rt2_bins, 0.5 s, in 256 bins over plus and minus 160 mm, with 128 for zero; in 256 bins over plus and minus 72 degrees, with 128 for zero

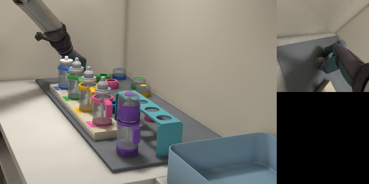R 603 340 830, 0 0 -100, 82 57 0, 25, tips 15 25 124, 23 66 125, 6 65 125, -10 40 66, -22 39 60. Base. Camera 102 -1340 1315, 41 87 -29, 91 -41 4

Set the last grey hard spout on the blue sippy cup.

0 123 116 197 128 128 141 230 128 130 127 128 127 128 128 127 128 128 128 128 128 128 128 128 128 128
